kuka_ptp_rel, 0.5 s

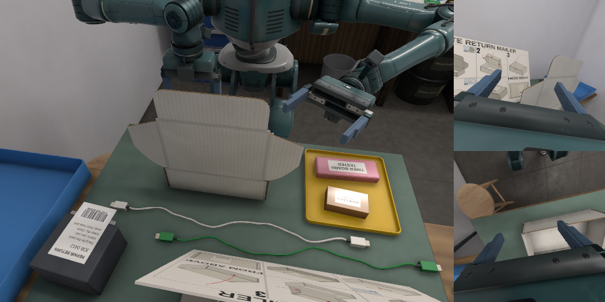R joints 103 35 -88 104 -77 96 -110, 428 -115 139, 0 0 -100, 0 100 0, 110. L joints 99 62 -106 115 -35 -22 -53, 581 160 236, 83 -55 7, -55 -83 1, 110. Torso joints 292. Base. Camera 994 70 585, -66 -12 -74, -17 99 -1

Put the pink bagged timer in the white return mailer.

R: PTP_REL {A1 0.07, A2 -0.05, A3 0.04, A4 -0.06, A5 0.07, A6 0.08, A7 0.01}
L: PTP_REL {A1 4.23, A2 -1.73, A3 1.57, A4 -7.36, A5 -12.33, A6 33.81, A7 -0.29}
